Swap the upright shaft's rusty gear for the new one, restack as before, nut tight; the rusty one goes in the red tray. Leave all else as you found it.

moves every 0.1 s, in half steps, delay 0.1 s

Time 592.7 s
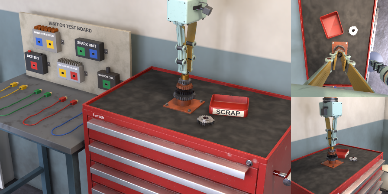C524 R532637617500600500442500419018e438496570

R500500500500414500500
R500500500500414500500
R500500500500414500500
R500500500500412500500
R500500500500412500500
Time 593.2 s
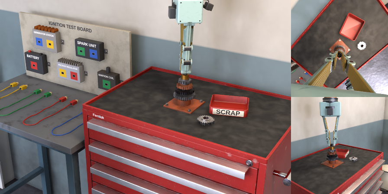C524 R532637617500600500515500401018e439496570

R500500500500414500500
R500500500500414500500
R500500500500414498500
R500500500500414498500
R500500500500414500500
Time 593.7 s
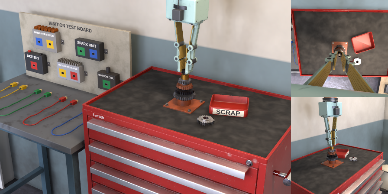C524 R532637617500600500581500441018e438496570

R500500500500414500500
R500500500500414500500
R500500500500414500500
R500500500500414500500
R500500500500414500500
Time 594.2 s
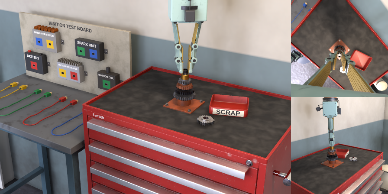C524 R532636617500600500597500522018e438496570

R500500500500414500500
R500500500500414500500
R500500500500414500500
R500500500500414500500
R500500500500414500500
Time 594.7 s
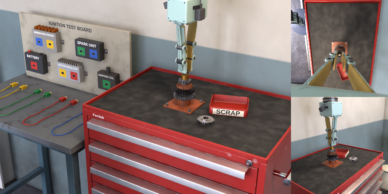C524 R532636617500600500560500580018e439496570

R500500500500414500500
R500500500500422500500
R500500500500454500500
hold
hold
